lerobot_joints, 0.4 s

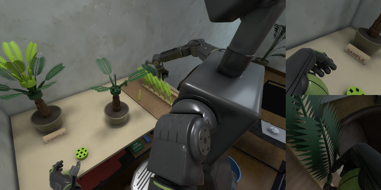R joints 77 55 -111 70 72 -81 105, 428 -487 72, -32 18 -93, 1 -98 -20, 13, tips 15 27 124, 15 67 126, 7 43 74, -10 40 66, -21 39 60. L joints -36 53 2 105 -3 -5 119, 393 374 87, 52 -62 -58, -77 -64 0, 58, tips 15 -11 124, 21 -83 126, 4 -83 125, -13 -84 122, -28 -85 109. Torso joints 448. Base. Camera 28 416 745, 40 -64 -66, -80 -60 9
{"right_j1.pos": 76.8, "right_j2.pos": 55.0, "right_j3.pos": -110.9, "right_j4.pos": 70.2, "right_j5.pos": 72.2, "right_j6.pos": -81.0, "right_j7.pos": 105.0, "right_grip.pos": 14, "right_thumb_x.pos": 14.8, "right_thumb_y.pos": 26.9, "right_thumb_z.pos": 124.1, "right_index_x.pos": 15.2, "right_index_y.pos": 66.7, "right_index_z.pos": 125.7, "right_middle_x.pos": 6.6, "right_middle_y.pos": 43.2, "right_middle_z.pos": 74.0, "right_ring_x.pos": -10.0, "right_ring_y.pos": 40.5, "right_ring_z.pos": 65.8, "right_little_x.pos": -21.1, "right_little_y.pos": 38.9, "right_little_z.pos": 59.7, "left_j1.pos": -35.6, "left_j2.pos": 53.0, "left_j3.pos": 2.4, "left_j4.pos": 104.9, "left_j5.pos": -2.5, "left_j6.pos": -4.8, "left_j7.pos": 118.6, "left_grip.pos": 60, "left_thumb_x.pos": 15.0, "left_thumb_y.pos": -10.5, "left_thumb_z.pos": 124.4, "left_index_x.pos": 21.4, "left_index_y.pos": -83.2, "left_index_z.pos": 125.5, "left_middle_x.pos": 4.2, "left_middle_y.pos": -83.1, "left_middle_z.pos": 125.2, "left_ring_x.pos": -12.5, "left_ring_y.pos": -83.6, "left_ring_z.pos": 121.6, "left_little_x.pos": -27.7, "left_little_y.pos": -85.2, "left_little_z.pos": 109.2, "t1.pos": 448.1, "forward.pos": 0.0, "left.pos": 0.0, "turn_left.pos": 0.0}

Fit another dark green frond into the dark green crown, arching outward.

{"right_j1.pos": 76.5, "right_j2.pos": 55.0, "right_j3.pos": -110.9, "right_j4.pos": 70.4, "right_j5.pos": 72.1, "right_j6.pos": -80.8, "right_j7.pos": 105.4, "right_grip.pos": 13, "right_thumb_x.pos": 14.7, "right_thumb_y.pos": 27.0, "right_thumb_z.pos": 124.0, "right_index_x.pos": 15.1, "right_index_y.pos": 66.6, "right_index_z.pos": 125.7, "right_middle_x.pos": 6.5, "right_middle_y.pos": 43.2, "right_middle_z.pos": 74.0, "right_ring_x.pos": -10.1, "right_ring_y.pos": 39.9, "right_ring_z.pos": 66.2, "right_little_x.pos": -20.7, "right_little_y.pos": 39.3, "right_little_z.pos": 59.6, "left_j1.pos": -35.6, "left_j2.pos": 53.0, "left_j3.pos": 2.4, "left_j4.pos": 104.9, "left_j5.pos": -2.5, "left_j6.pos": -4.8, "left_j7.pos": 118.6, "left_grip.pos": 60, "left_thumb_x.pos": 15.1, "left_thumb_y.pos": -10.5, "left_thumb_z.pos": 124.4, "left_index_x.pos": 21.6, "left_index_y.pos": -83.2, "left_index_z.pos": 125.2, "left_middle_x.pos": 4.3, "left_middle_y.pos": -82.9, "left_middle_z.pos": 125.1, "left_ring_x.pos": -12.4, "left_ring_y.pos": -83.6, "left_ring_z.pos": 121.2, "left_little_x.pos": -27.7, "left_little_y.pos": -85.2, "left_little_z.pos": 109.2, "t1.pos": 448.1, "forward.pos": -0.1, "left.pos": 0.1, "turn_left.pos": 0.0}
